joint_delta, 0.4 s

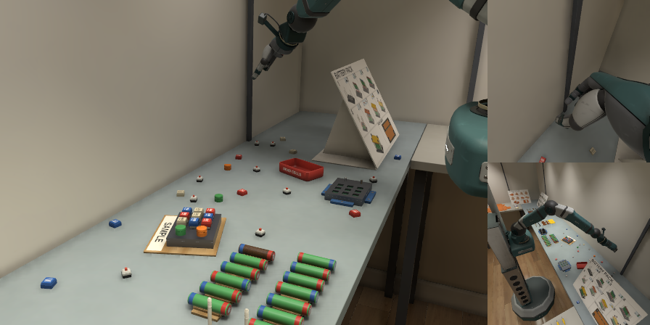R joints 38 50 73 8 49, 691 -442 245, 55 15 -82, 26 -96 0, 16, tips 15 25 125, 15 69 126, 6 43 74. Torso joints 696. Base. Camera 163 833 426, 39 -87 -31, -91 -41 1

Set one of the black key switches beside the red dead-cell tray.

R500496499505500500t500500500i500500500m500500500 T460 B500500500
